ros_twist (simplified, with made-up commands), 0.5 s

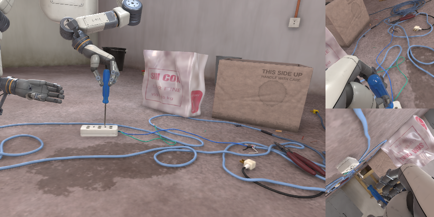R 391 -26 122, 74 67 3, -64 72 -28, 50, tips 15 14 124, 21 79 125, 4 79 125, -12 80 122, -27 82 109. L 436 161 192, 33 10 -94, 5 -100 -8, 12, tips 16 -33 123, 21 -59 126, 5 -61 124, -13 -52 122, -28 -55 109. Camera 1246 157 329, -93 25 -26, 24 97 7

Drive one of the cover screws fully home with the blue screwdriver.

right_twist: {linear: {x: 0.000, y: 0.000, z: 0.000}, angular: {x: 0.00, y: 0.00, z: 0.00}}
right_gripper: {position: 0.050}
right_thumb: {thumb_x: 0.000, thumb_y: 0.000, thumb_z: 0.000}
right_index: {index_x: 0.000, index_y: 0.000, index_z: 0.000}
right_middle: {middle_x: 0.000, middle_y: 0.000, middle_z: 0.000}
right_ring: {ring_x: 0.000, ring_y: 0.000, ring_z: 0.000}
right_little: {little_x: 0.000, little_y: 0.000, little_z: 0.000}
left_twist: {linear: {x: -0.001, y: -0.005, z: -0.001}, angular: {x: -0.02, y: 0.01, z: -1.93}}
left_gripper: {position: 0.001}
left_thumb: {thumb_x: 0.000, thumb_y: 0.000, thumb_z: 0.000}
left_index: {index_x: 0.000, index_y: 0.000, index_z: 0.000}
left_middle: {middle_x: 0.000, middle_y: 0.000, middle_z: 0.000}
left_ring: {ring_x: 0.000, ring_y: 0.000, ring_z: 0.000}
left_little: {little_x: 0.000, little_y: 0.000, little_z: 0.000}
